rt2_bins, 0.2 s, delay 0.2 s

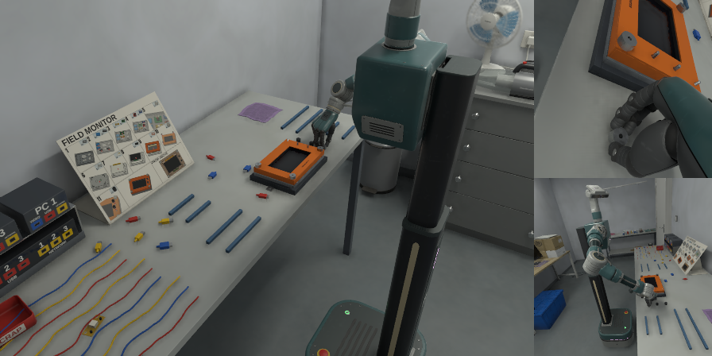R 386 -374 815, 0 0 -100, 28 96 0, 13, tips 14 33 124, 23 60 125, 6 62 125, -10 43 56, -22 42 51. Base. Camera -233 1048 1715, 44 -70 -57, -85 -52 -2

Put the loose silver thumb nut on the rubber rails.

0 128 128 128 128 128 128 216 128 122 130 129 132 129 128 131 129 128 128 128 128 128 128 128 128 128
